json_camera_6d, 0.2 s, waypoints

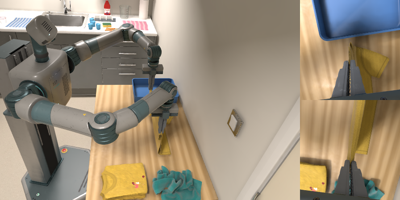R 58 160 1158, -9 79 61, 99 -1 15, 4. L 4 -83 1468, -8 79 61, 99 -1 15, 3. Base. Camera 1798, 8 -79 -61
{"right": {"position": [0.058, 0.160, 1.158], "rotation": [-0.126, -0.612, 0.781, 0.988, -0.008, 0.153], "gripper": 0.004}, "left": {"position": [0.004, -0.083, 1.468], "rotation": [-0.126, -0.613, 0.780, 0.988, -0.011, 0.152], "gripper": 0.003}, "base": [0.000, 0.000, 0.000]}

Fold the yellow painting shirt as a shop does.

{"right": {"position": [0.062, 0.158, 1.157], "rotation": [-0.126, -0.611, 0.782, 0.989, -0.011, 0.151], "gripper": 0.000}, "left": {"position": [0.008, -0.085, 1.468], "rotation": [-0.127, -0.615, 0.778, 0.989, -0.014, 0.150], "gripper": 0.000}, "base": [0.000, 0.000, 0.000]}
